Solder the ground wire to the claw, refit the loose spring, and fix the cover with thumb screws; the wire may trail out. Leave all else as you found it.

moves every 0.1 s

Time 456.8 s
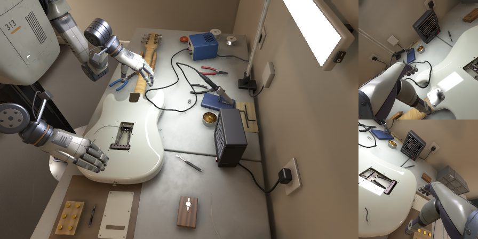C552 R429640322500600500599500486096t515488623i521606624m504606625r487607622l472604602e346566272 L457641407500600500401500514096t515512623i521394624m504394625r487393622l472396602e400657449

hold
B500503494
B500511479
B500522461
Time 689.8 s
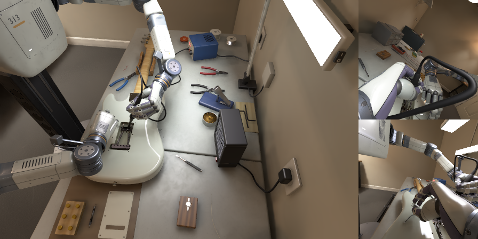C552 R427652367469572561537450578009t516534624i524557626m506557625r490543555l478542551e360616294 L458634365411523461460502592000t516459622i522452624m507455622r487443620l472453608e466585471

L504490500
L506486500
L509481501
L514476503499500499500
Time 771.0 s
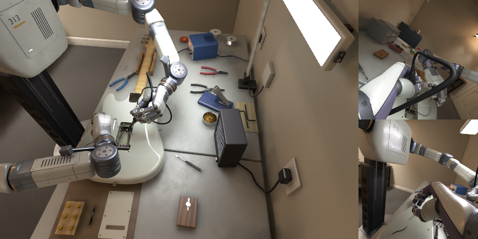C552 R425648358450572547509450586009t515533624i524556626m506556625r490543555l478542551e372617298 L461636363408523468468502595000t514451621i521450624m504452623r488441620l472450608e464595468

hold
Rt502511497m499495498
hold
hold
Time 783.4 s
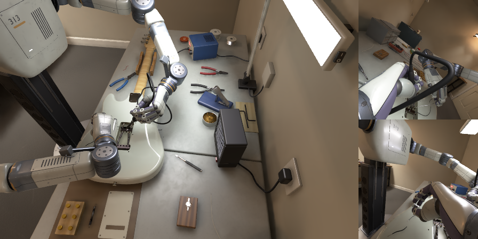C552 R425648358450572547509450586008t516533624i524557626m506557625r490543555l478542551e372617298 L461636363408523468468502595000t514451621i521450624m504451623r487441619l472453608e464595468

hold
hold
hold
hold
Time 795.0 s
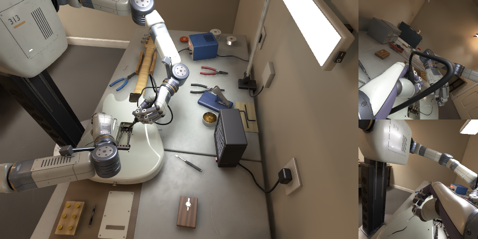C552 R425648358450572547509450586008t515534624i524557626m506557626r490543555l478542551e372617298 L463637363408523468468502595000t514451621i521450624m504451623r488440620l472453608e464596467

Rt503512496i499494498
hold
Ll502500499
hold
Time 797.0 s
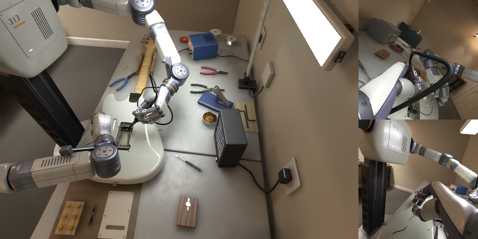C552 R425648358450572547509450586009t516534624i525557626m506557626r490543555l478542551e372617298 L463637363408523468468502595000t514451621i521450624m504451623r487441620l472453608e464596467

Ll501500500
hold
hold
hold
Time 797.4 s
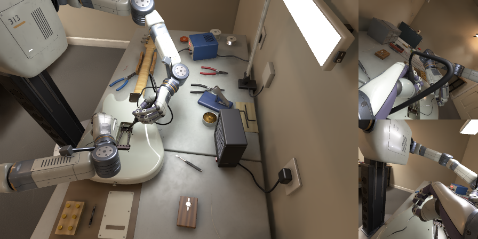C552 R425648358450572547509450586009t516534624i525557626m506557626r490543555l478542551e372617298 L463637363408523468468502595000t514451621i521450624m504451623r487441620l472453608e464596467

hold
hold
hold
hold
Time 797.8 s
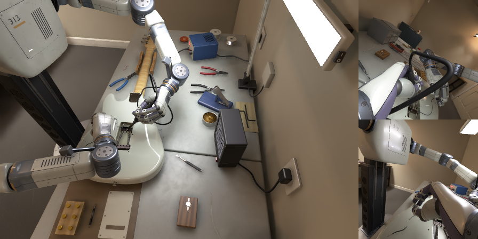C552 R425648358450572547509450586009t516534624i525557626m506557626r490543555l478542551e372617298 L463637363408523468468502595000t514451621i521450624m504451623r487441620l472453608e464596467

hold
hold
hold
hold
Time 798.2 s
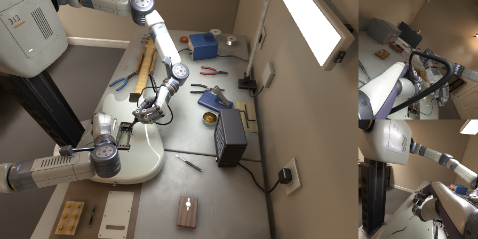C552 R425648358450572547509450586009t516534624i525557626m506557626r490543555l478542551e372617298 L463637363408523468468502595000t514451621i521450624m504451623r487441620l472453608e464596467

hold
hold
hold
hold
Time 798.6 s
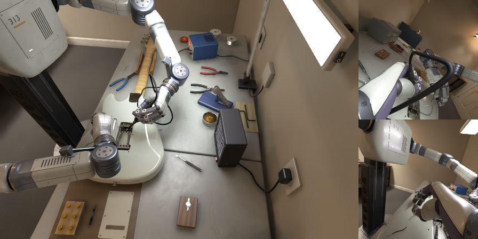C552 R425648358450572547509450586009t516534624i525557626m506557626r490543555l478542551e372617298 L463637363408523468468502595000t514451621i521450624m504451623r487441620l472453608e464596467

hold
hold
hold
hold
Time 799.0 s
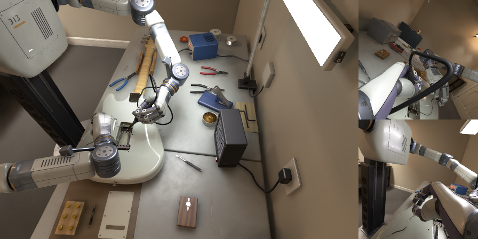C552 R425648358450572547509450586009t516534624i525557626m506557626r490543555l478542551e372617298 L463637363408523468468502595000t514451621i521450624m504451623r487441620l472453608e464596467

Rm500494497
hold
hold
hold
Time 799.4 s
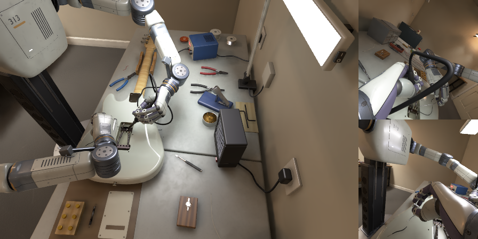C552 R425648358450572547509450586008t516534624i525557626m506557625r490543555l478542551e372617298 L463637363408523468468502595000t514451621i521450624m504451623r487441620l472453608e464596467

hold
hold
hold
hold
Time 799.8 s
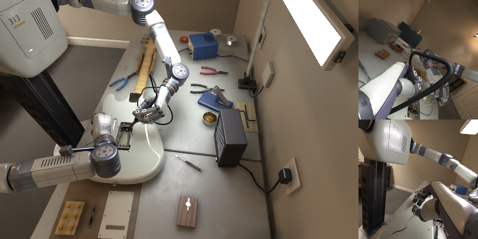C552 R425648358450572547509450586008t516534624i525557626m506557625r490543555l478542551e372617298 L463637363408523468468502595000t514451621i521450624m504451623r487441620l472453608e464596467

hold
hold
hold
hold
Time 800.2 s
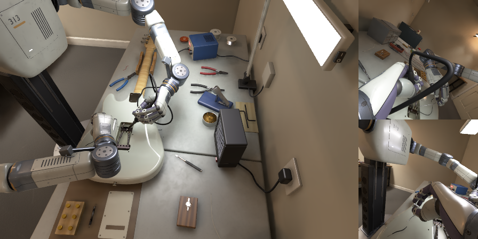C552 R425648358450572547509450586008t516534624i525557626m506557625r490543555l478542551e372617298 L463637363408523468468502595000t514451621i521450624m504451623r487441620l472453608e464596467

hold
hold
hold
hold
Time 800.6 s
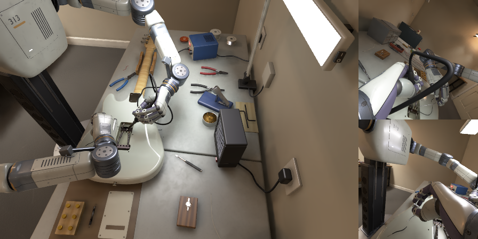C552 R425648358450572547509450586008t516534624i525557626m506557625r490543555l478542551e372617298 L463637363408523468468502595000t514451621i521450624m504451623r487441620l472453608e464596467

hold
hold
hold
hold
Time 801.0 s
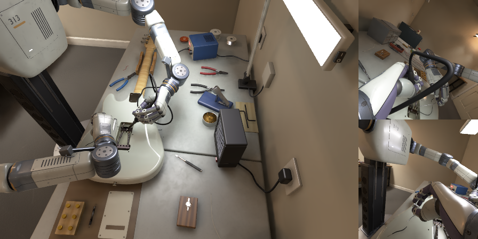C552 R425648358450572547509450586008t516534624i525557626m506557625r490543555l478542551e372617298 L463637363408523468468502595000t514451621i521450624m504451623r487441620l472453608e464596467

hold
hold
hold
hold
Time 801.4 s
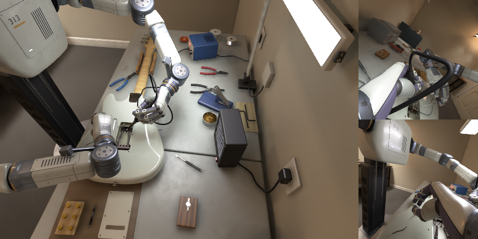C552 R425648358450572547509450586008t516534624i525557626m506557625r490543555l478542551e372617298 L463637363408523468468502595000t514451621i521450624m504451623r487441620l472453608e464596467

hold
hold
hold
hold
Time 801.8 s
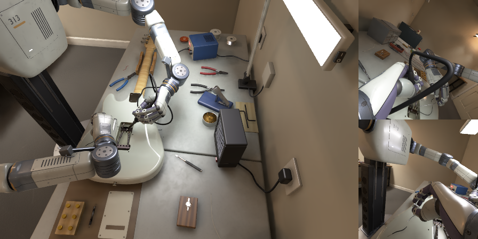C552 R425648358450572547509450586008t516534624i525557626m506557625r490543555l478542551e372617298 L463637363408523468468502595000t514451621i521450624m504451623r487441620l472453608e464596467

hold
hold
hold
hold
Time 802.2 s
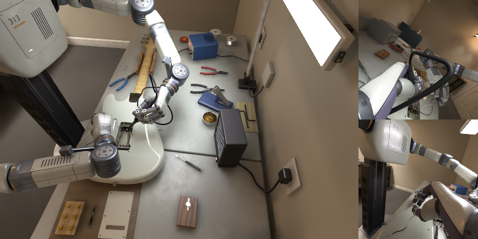C552 R425648358450572547509450586008t516534624i525557626m506557625r490543555l478542551e372617298 L463637363408523468468502595000t514451621i521450624m504451623r487441620l472453608e464596467

hold
hold
hold
hold
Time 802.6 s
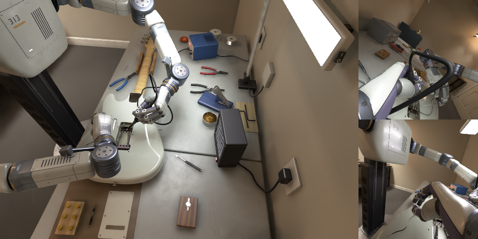C552 R425648358450572547509450586008t516534624i525557626m506557625r490543555l478542551e372617298 L463637363408523468468502595000t514451621i521450624m504451623r487441620l472453608e464596467

hold
hold
hold
hold
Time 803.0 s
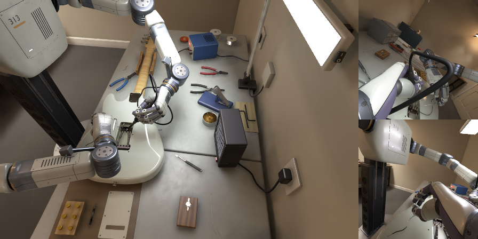C552 R425648358450572547509450586008t516534624i525557626m506557625r490543555l478542551e372617298 L463637363408523468468502595000t514451621i521450624m504451623r487441620l472453608e464596467

hold
Lr502508496
hold
Lr501508496
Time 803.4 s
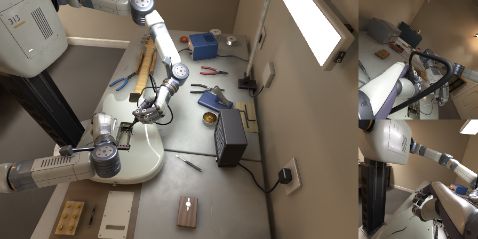C552 R425648358450572547509450586008t516534624i525557626m506557625r490543555l478542551e372617298 L463637363408523468468502595000t514451621i521450624m504451623r488441620l472453608e464596467

hold
hold
hold
hold
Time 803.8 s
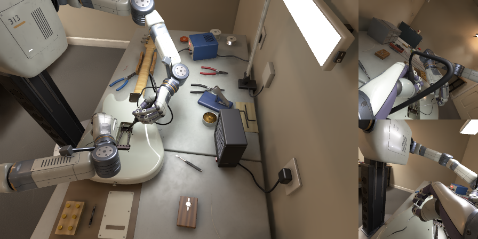C552 R425648358450572547509450586008t516534624i525557626m506557625r490543555l478542551e372617298 L463637363408523468468502595000t514451621i521450624m504451623r487441620l472453608e464596467

hold
hold
hold
hold
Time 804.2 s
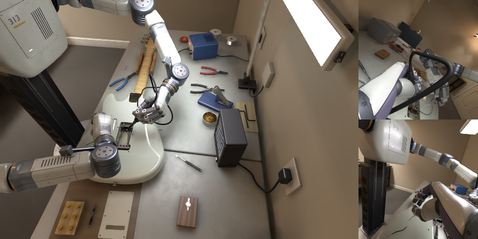C552 R425648358450572547509450586008t516534624i525557626m506557625r490543555l478542551e372617298 L463637363408523468468502595000t514451621i521450624m504451623r487441620l472453608e464596467

hold
hold
hold
hold
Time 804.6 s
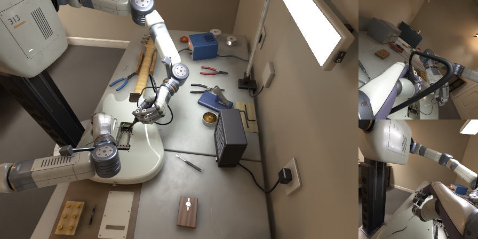C552 R425648358450572547509450586008t516534624i525557626m506557625r490543555l478542551e372617298 L463637363408523468468502595000t514451621i521450624m504451623r487441620l472453608e464596467

hold
hold
hold
hold
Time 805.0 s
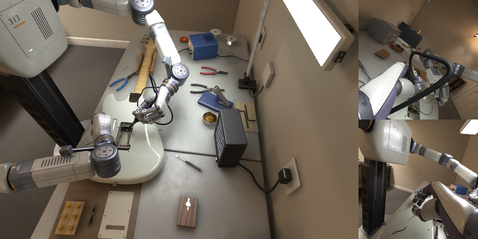C552 R425648358450572547509450586008t516534624i525557626m506557625r490543555l478542551e372617298 L463637363408523468468502595000t514451621i521450624m504451623r487441620l472453608e464596467

hold
hold
hold
hold
